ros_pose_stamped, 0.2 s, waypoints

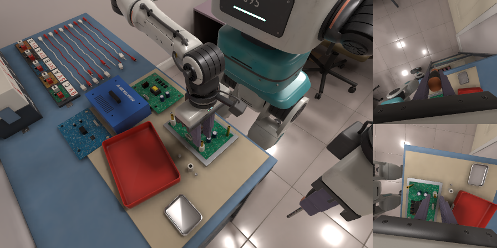R 393 84 99, 0 0 -100, 100 0 0, 30. L 406 362 253, 0 0 -100, 98 -18 0, 29. Base. Camera 615 302 614, -35 -45 -82, -74 67 -5
right_pose: {position: {x: 0.3933, y: 0.0842, z: 0.0989}, orientation: {x: 0.706, y: 0.708, z: 0.001, w: 0.001}}
right_gripper: {position: 0.0298}
left_pose: {position: {x: 0.4061, y: 0.3623, z: 0.2529}, orientation: {x: -0.767, y: -0.642, z: 0.002, w: 0.001}}
left_gripper: {position: 0.0288}
base: {forward: 0.0000, left: 0.0000, turn_left: 0.000}

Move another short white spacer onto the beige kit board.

right_pose: {position: {x: 0.3936, y: 0.0844, z: 0.0960}, orientation: {x: 0.705, y: 0.710, z: -0.001, w: -0.001}}
left_pose: {position: {x: 0.4060, y: 0.3619, z: 0.2539}, orientation: {x: -0.767, y: -0.642, z: 0.001, w: 0.005}}
left_gripper: {position: 0.0001}
base: {forward: 0.0001, left: 0.0004, turn_left: 0.000}
